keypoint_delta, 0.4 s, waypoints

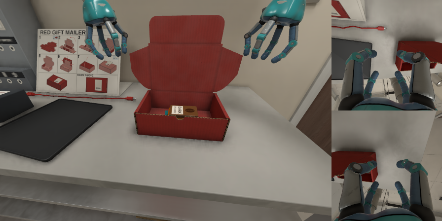R 269 56 392, -17 99 1, 60 11 -79, 61, tips 0 -37 123, 37 0 123, 0 37 123, -37 0 123. L -165 55 434, 17 98 -2, 74 -12 66, 61, tips 0 38 123, 37 0 123, 0 -37 123, -37 0 123. Base. Head 6 32. Camera 1054, 0 52 85, 100 0 0

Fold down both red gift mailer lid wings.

R459511509511503485490498511t500509500i490500500m500490500r508500500 L543512499489501489512497510t500491500i490500500m500508500r508500500
